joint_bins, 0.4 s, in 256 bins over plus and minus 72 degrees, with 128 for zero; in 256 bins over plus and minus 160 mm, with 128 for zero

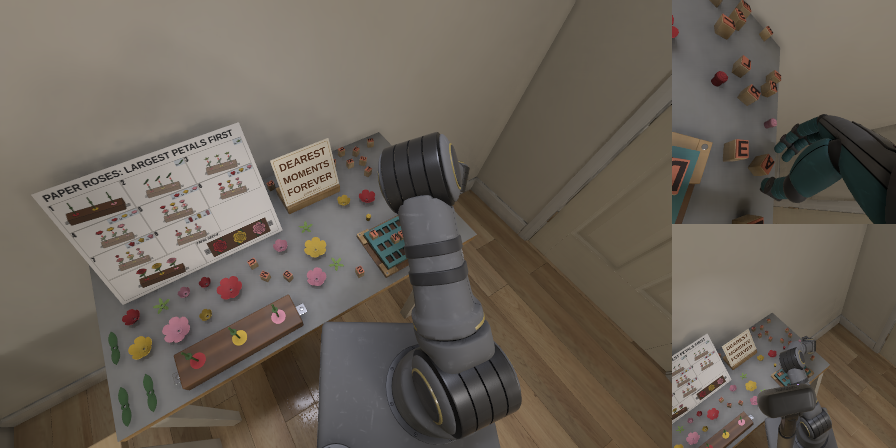R joints -21 51 -39 104 -69 -17 76, 557 -111 47, -2 -21 -98, 100 -5 -1, 31, tips 12 17 105, 20 61 105, 5 61 106. Torso joints 579. Base. Head 1 57. Camera 10 160 738, 54 1 -84, 1 -100 0

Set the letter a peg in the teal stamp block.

129 128 128 127 127 128 129 99 128 128 128 128 128 128 128 128 128 128 128 128 128 128 128
